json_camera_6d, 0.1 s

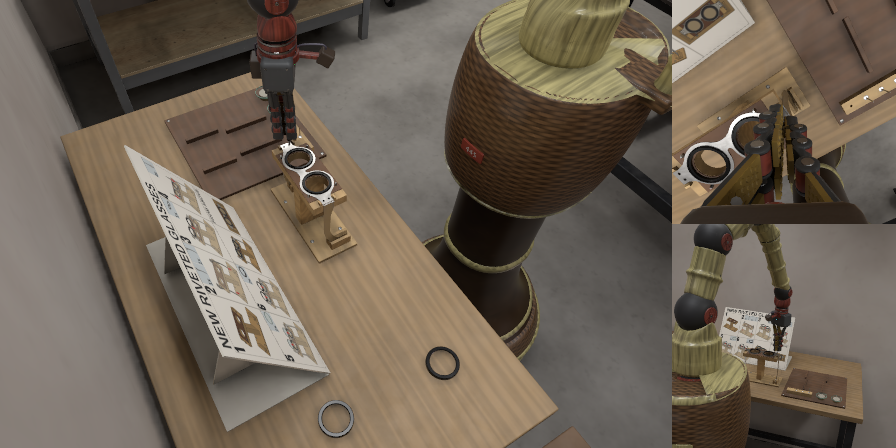R -98 -181 975, -1 60 80, 0 -80 60, 1. Base. Camera 858, 1 -60 -80
{"arm": {"position": [-0.098, -0.181, 0.975], "rotation": [-1.000, -0.007, -0.013, -0.002, -0.803, 0.596], "gripper": 0.001}, "base": [0.000, 0.000, 0.000]}

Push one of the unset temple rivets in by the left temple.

{"arm": {"position": [-0.098, -0.179, 0.978], "rotation": [-1.000, -0.008, -0.014, -0.002, -0.803, 0.596], "gripper": 0.000}, "base": [0.000, 0.000, 0.000]}
